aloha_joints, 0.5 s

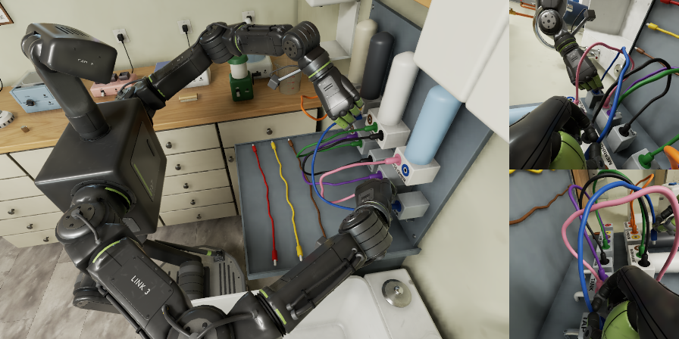R joints 91 49 -88 78 124 -37 -89, 658 -198 130, 70 12 -71, 1 99 17, 0, tips 17 36 106, 19 51 108, 7 45 63, -11 43 56, -22 42 50. L joints 115 15 -94 68 104 -57 -51, 621 -19 252, 61 12 -78, 0 99 16, 0, tips 17 -35 107, 19 -50 109, 6 -45 63, -10 -43 56, -22 -42 51. Torso joints 404. Base. Camera 361 -545 676, 2 70 -72, 99 -12 -9
[1.999, 0.260, -1.646, 1.180, 1.821, -0.993, -0.885, 0.00, 0.017, -0.035, 0.107, 0.019, -0.050, 0.109, 0.006, -0.045, 0.063, -0.010, -0.043, 0.056, -0.022, -0.042, 0.051, 1.596, 0.862, -1.541, 1.363, 2.160, -0.646, -1.561, 0.00, 0.017, 0.036, 0.106, 0.019, 0.051, 0.108, 0.007, 0.045, 0.063, -0.011, 0.043, 0.056, -0.022, 0.042, 0.050, 0.404, 0.000, 0.000, 0.000]

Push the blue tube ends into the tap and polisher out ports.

[2.004, 0.266, -1.648, 1.196, 1.817, -0.990, -0.874, 0.00, 0.020, -0.056, 0.094, 0.023, -0.031, 0.093, 0.006, -0.044, 0.063, -0.010, -0.044, 0.055, -0.022, -0.042, 0.051, 1.607, 0.874, -1.563, 1.384, 2.171, -0.633, -1.563, 0.00, 0.020, 0.052, 0.097, 0.022, 0.038, 0.097, 0.007, 0.044, 0.065, -0.011, 0.042, 0.058, -0.022, 0.042, 0.051, 0.405, -0.001, 0.000, -0.001]
